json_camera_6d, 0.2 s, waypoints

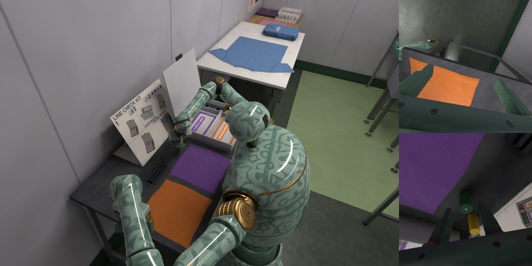R -113 63 1276, -16 55 82, -93 19 -31, 44. L -224 320 840, -4 75 65, -93 -26 24, 110. Base. Camera 1765, 6 -75 -66
{"right": {"position": [-0.113, 0.063, 1.276], "rotation": [0.328, 0.812, -0.483, -0.931, 0.190, -0.313], "gripper": 0.044}, "left": {"position": [-0.224, 0.320, 0.840], "rotation": [-0.353, 0.602, -0.717, -0.935, -0.262, 0.240], "gripper": 0.110}, "base": [0.000, 0.000, 0.000]}

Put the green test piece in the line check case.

{"right": {"position": [-0.117, 0.074, 1.291], "rotation": [0.328, 0.812, -0.482, -0.930, 0.188, -0.316], "gripper": 0.044}, "left": {"position": [-0.223, 0.320, 0.840], "rotation": [-0.353, 0.602, -0.717, -0.935, -0.262, 0.240], "gripper": 0.110}, "base": [0.000, 0.000, 0.000]}
